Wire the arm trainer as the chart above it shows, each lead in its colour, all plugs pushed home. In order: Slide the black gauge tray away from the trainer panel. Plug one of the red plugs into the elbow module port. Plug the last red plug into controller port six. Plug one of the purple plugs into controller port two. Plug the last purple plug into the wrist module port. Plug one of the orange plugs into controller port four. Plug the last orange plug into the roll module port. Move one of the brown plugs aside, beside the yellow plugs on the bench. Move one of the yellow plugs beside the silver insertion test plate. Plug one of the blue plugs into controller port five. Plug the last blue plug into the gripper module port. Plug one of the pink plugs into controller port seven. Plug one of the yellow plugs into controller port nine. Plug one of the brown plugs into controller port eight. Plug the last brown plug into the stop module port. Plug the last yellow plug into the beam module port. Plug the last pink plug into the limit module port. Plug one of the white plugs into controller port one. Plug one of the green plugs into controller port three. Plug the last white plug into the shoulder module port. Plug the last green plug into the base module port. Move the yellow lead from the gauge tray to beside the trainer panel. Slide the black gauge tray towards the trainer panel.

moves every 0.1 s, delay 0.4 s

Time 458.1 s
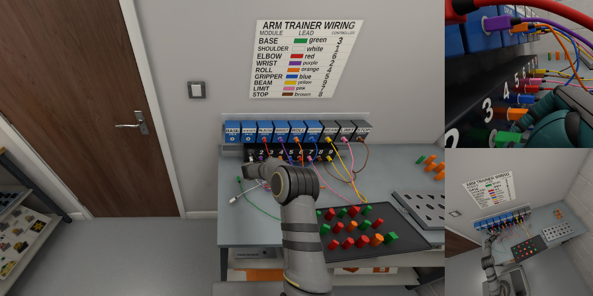C539 R563653410517557580598484491000t511530603i513549605m506537553e542583315

hold
hold
R500500502t506521491
R501500499
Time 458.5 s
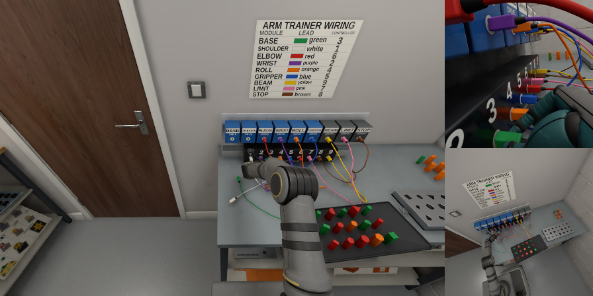C539 R563653411517557580598484491000t512530603i513549605m506537553e542583315

R501500497
R500500497
hold
Rt503515495i503483493m500501499
Rt502509497i502489496
R500499501t502511496i502486495
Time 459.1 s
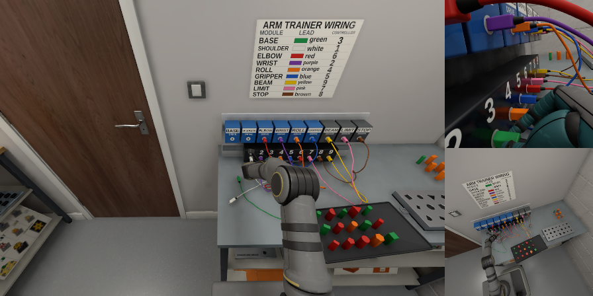C540 R563653410516557581598484492001t513530604i513549605m506537553e542582314

Rt503514495i503484494
Rt503517494i504482493
Rt502510497i502488496
R500499501i498486495
Rt502513496i494484493
